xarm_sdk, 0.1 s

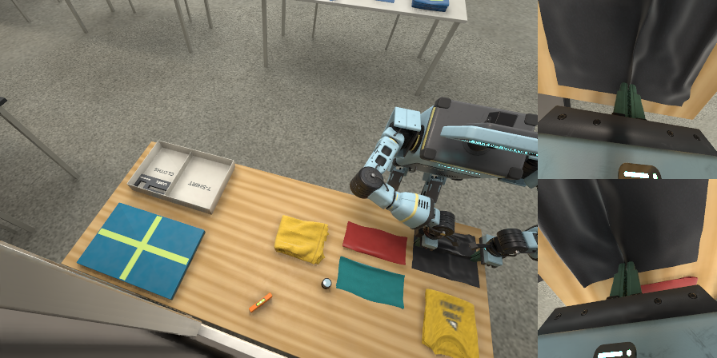R 444 -55 14, 0 1 -100, 100 -1 0, 2. L 440 167 14, 0 0 -100, -100 0 0, 2. Base. Camera 1008 -519 1136, -51 -19 -84, -32 95 -2
right.set_servo_cartesian([444.2, -54.7, 13.7, 179.8, -0.7, 89.2])
right.set_gripper_position(18)
left.set_servo_cartesian([440.0, 166.8, 13.7, -180.0, 0.2, -90.2])
left.set_gripper_position(18)
base.move(0.0, 0.0, 0.0)

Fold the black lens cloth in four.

right.set_servo_cartesian([444.2, -55.7, 16.7, 179.9, -0.7, 89.2])
right.set_gripper_position(7)
left.set_servo_cartesian([440.0, 166.8, 16.7, -180.1, 0.2, -90.2])
left.set_gripper_position(0)
base.move(0.0, -0.1, 0.0)
